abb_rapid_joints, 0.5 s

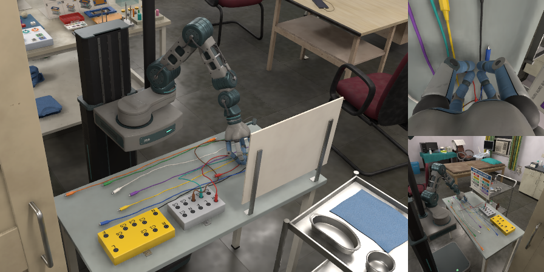R joints -97 73 28 125 14 0 69, 468 262 23, 50 -4 -86, 55 -75 36, 13, tips 0 -16 157, 16 0 157, 0 16 157, -16 0 157. Torso joints 579. Base. Camera 1520 -892 1289, -60 53 -60, 63 77 5
MoveAbsJ [-96.6,73.5,27.7,125.2,13.6,-0.1,69.3], vmax, fine, tool0;
g_MoveTo 12.7;
Set_thumb [0.0,-16.2,157.4];
Set_index [15.6,0.0,157.2];
Set_middle [0.0,15.5,157.3];
Set_ring [-16.3,0.0,157.1];
Set_torso [579.5];
Set_base [0.0,0.0,0.0];

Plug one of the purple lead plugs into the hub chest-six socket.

MoveAbsJ [-99.2,75.3,21.3,122.8,13.9,8.5,67.9], vmax, fine, tool0;
g_MoveTo 29.3;
Set_thumb [0.0,-24.3,157.4];
Set_index [23.6,0.0,157.2];
Set_middle [0.0,24.5,157.3];
Set_ring [-24.5,0.0,157.6];
